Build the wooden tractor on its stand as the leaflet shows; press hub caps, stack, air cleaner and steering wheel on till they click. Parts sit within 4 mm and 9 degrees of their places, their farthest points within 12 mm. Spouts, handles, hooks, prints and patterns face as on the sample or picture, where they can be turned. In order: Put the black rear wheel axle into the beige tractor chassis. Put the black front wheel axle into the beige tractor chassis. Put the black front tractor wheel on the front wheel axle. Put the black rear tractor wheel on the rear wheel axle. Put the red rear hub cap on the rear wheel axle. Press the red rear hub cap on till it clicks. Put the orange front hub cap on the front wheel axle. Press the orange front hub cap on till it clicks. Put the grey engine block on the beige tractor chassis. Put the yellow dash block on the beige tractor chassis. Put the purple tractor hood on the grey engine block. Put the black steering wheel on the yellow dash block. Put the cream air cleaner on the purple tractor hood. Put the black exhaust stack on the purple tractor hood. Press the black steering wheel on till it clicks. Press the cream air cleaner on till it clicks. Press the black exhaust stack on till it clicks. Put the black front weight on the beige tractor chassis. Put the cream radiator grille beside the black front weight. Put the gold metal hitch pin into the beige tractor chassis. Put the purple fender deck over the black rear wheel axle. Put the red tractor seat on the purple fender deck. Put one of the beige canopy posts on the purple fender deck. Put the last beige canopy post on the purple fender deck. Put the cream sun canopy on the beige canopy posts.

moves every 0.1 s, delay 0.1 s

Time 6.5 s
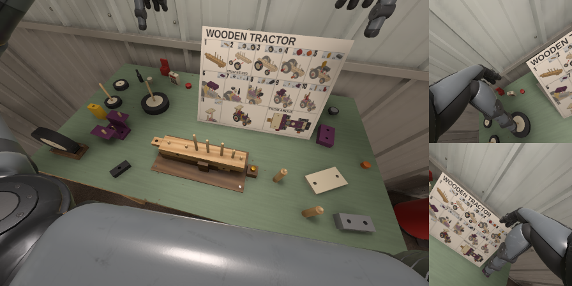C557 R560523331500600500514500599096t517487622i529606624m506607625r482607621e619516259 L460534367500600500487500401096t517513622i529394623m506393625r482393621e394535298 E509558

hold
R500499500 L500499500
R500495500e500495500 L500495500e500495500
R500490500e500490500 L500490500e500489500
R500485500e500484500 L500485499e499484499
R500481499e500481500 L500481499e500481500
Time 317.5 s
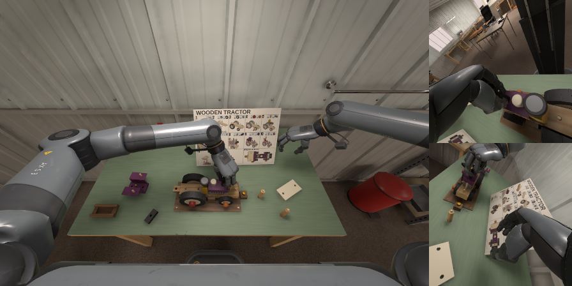C550 R579627349500600500406500533043t517517623i526577625m506576624r487540567e622539268 L508636318500600495431504572009t518466623i525439624m506442624r486457556e417570302 E500550

Rt528515499i502520499m500511502r500499507
Rt548537487i504541491m500533502r500509533
Rt547556470i506552479m500561487r497550551
Rt519564457i504539477m500560476r492593528
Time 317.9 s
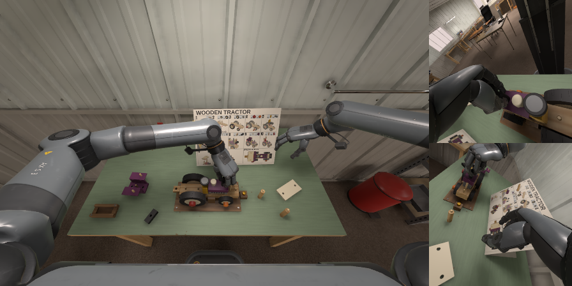C550 R579627349500600500406500533049t567551611i530619616m506614625r487552604e622539268 L508636318500600495431504572009t518466623i525439624m506442624r486457556e417570302 E500550

Rt493551464i502521483r492591494
Ri501510490r495554477 Lt500489496
Rt492507496i500502499m500502498
Rt496494505i497479518m500478515r501495504
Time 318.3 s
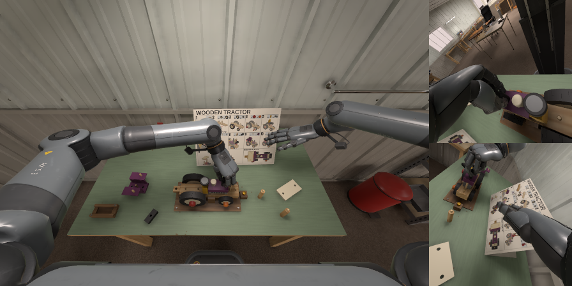C550 R579627349500600500406500533029t563600576i533641598m506651604r478642600e622539268 L508636318500600495431504572009t517466623i525439624m506442624r486457556e417570302 E500550

Rt493480511i494445530m500432519r505451522
Rt483467511i492425523m500404487r508410502
Rt471458502i493431506m500424458r507414462
Rt471464495m500465459r503452452
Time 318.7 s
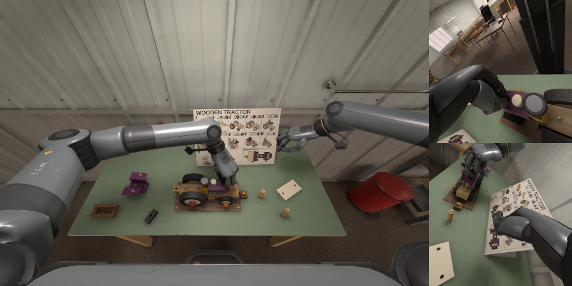C550 R579627349500600500406500533000t544568588i525565628m506552598r487552601e622539268 L508636318500600495431504572009t517466623i525439624m506442624r486457556e417570302 E500550

Rt481478496
Rt489491494i500498499m500498493
Rt492496495i501507502m500500495r500499494
Rt492497496i501510504m500500496r500500495 L500500500t501495499i500504499m500501500
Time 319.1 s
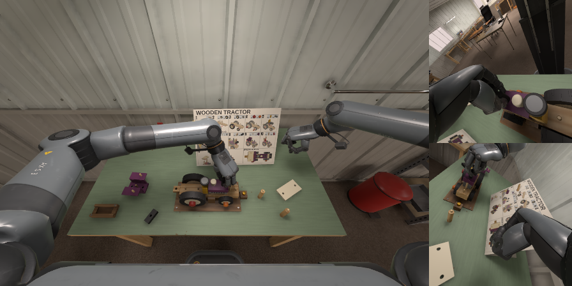C550 R579627349500600500406500533000t534546587i523538620m506544577r487540570e622539268 L508636318500600495431504572009t517466623i525439624m506442624r486457556e417570302 E500550

Rt493496496 Lt500501500i500501500m500501500
Rt493496495i501512505 L500499500i500499500m500499500
Rt493495496i501512504 Lt500501500i500498500m500498500
Rt494495495i501513505 Lt500501500i500498500m500497500
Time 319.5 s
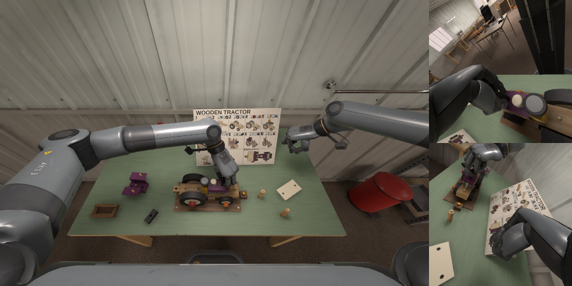C550 R579627349500600500406500533000t535546586i523537619m506544575r487540567e622539268 L508636318500600495431504572012t517468623i525437625m506441624r486457556e416570302 E500550

Rt494495496i501514505 Lt500502500i500497500m500497500
Ri501518508 Lt500503500i500497500m500497500
Rt496497497 Lt500503500i500498500m500496500r500501503
R498500499500499500500t498500498i500504502 L500497500m500496500r500501505
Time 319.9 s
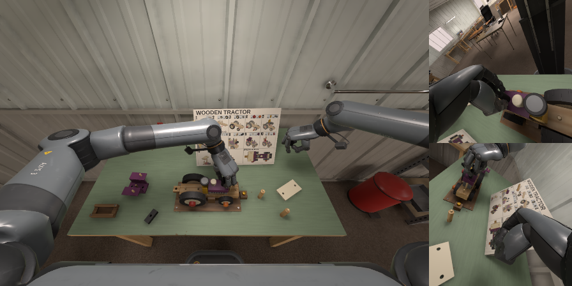C550 R579627349500600500406500533000t529541582i524550624m506544575r487540567e622539268 L508636318500600495431504572019t516471623i525434625m506437624r486457557e416570302 E500550

R494499498500498501500i500502501 L500492500t500502500r500501505
R484498495500494502500t498501499i500500501 L500484500r500501505
R472498490500490503500t498502499i500498499 L499477499r500501505
R462498487500486504500t498502499i500496499 L498474500r500501504e496485503
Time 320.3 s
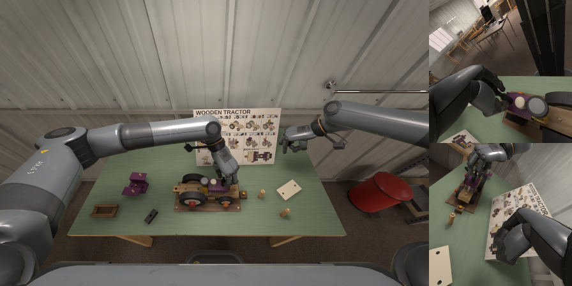C550 R574626347498600500404498527000t527541581i524552625m506544575r487540567e622539268 L508631317500600495431504572022t516472623i525434625m506434624r487459563e416568302 E500550

R456497485500484505500t498501499 L497474501500499500500r500501503
R453496485500483505500t498501499 L494476502500498500500
R453496484499483505500t500501499e493506516 L489478503500496500500
R452496484499483505500t499501499e490505521 L482482506500494500500
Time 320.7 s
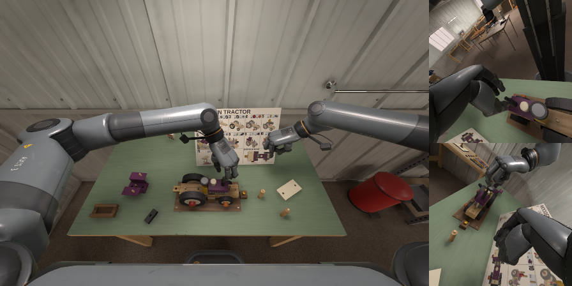C550 R553625340490599498400490501000t524543581i524548624m506544575r487540567e620542274 L505619318500600495429503570022t516473623i525434625m506434624r487460567e411561302 E500550

R451496484498482505500i500499500 L474485508500491500500
R451496485498482505500 L467489510500488500500
R452496485498483505500t500501500 L460493513500486500500
R452497485497483505500 L454497515500484501500
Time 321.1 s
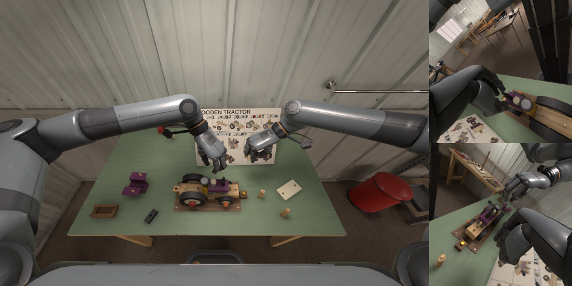C550 R535623333485599493404484478000t524544581i523547624m506544575r487540567e616545281 L494614322501600496419503559022t516473623i525434625m506434624r487460567e403558297 E500550

R453499485497483505500e476514529 L450499516500483501500e467487470
R453502485497483505500i500499500e473514529 L448500517500482500500e469484468
R453504486497483504500e469517529 L448500517501482500500
R453507485496483504500i500499500e465520528 L447500517501481501500
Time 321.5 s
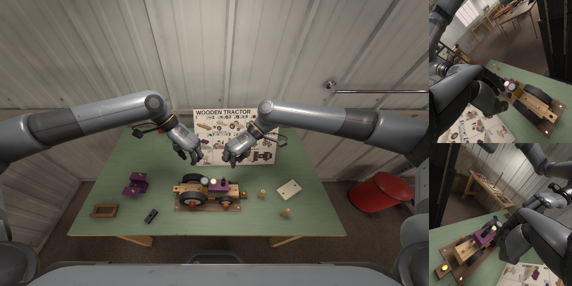C550 R515623326481597484414476456000t524544581i524548624m506544575r487540567e606551292 L473613328502600497407503537022t516473623i525434625m506434624r487460567e389553284 E500550

R454510485496484504500e462520526 L447500517501481501500
R458511486497485503500 L448501518501482501500
R463511488497487502500 L448503517500482501500
R472509492498490502500 L450506516500482501500
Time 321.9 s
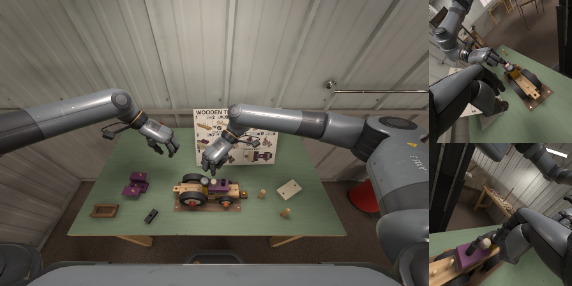C550 R496627320482595474428469438000t524544581i523547624m506544575r487540567e591559303 L450613336501600498400501510022t516473623i525434625m506434624r487460567e380546271 E500550

R482506494498494502500 L452510516501483500500
R491503497499497501500 L453514516501484501500
R497501498 L454518515500484501500
L458520514500485501500e498500493
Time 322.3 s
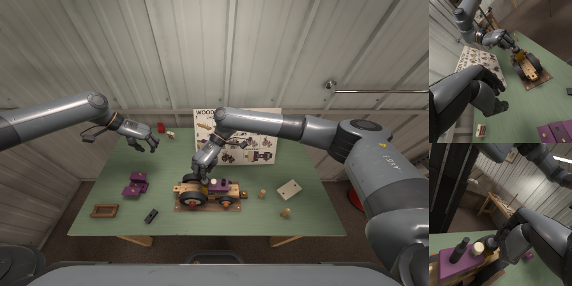C550 R489630318483594470434466433000t524544581i523547624m506544575r487540567e581564307 L428618342501600499401501484022t516473623i525434625m506434624r487460567e377544263 E500550

L463520512501487501500e499500497
L471516510501489501500
L481511506500493501500
L490506503500496501500
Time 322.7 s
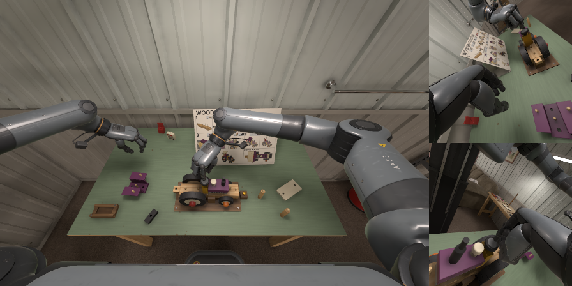C550 R489630317483594470434467433000t524544581i523547624m506544575r487540567e581564307 L414626347500600500406500466022t516473623i525434625m506434624r487460567e377545261 E500550

hold
hold
hold
hold
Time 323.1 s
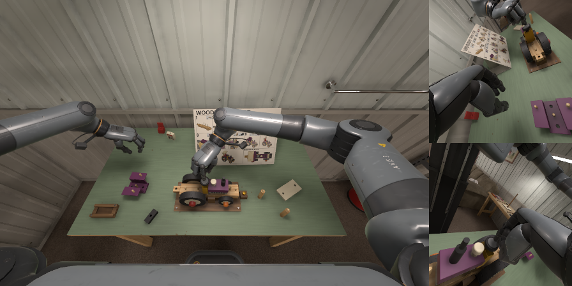C550 R489630317483594470434467433000t524544581i523547624m506544575r487540567e581564307 L412627347500600500407499465022t516473623i525434625m506434624r487460567e376545261 E500550

hold
R500501501
R500502501
R500503500500499500500
R501505500
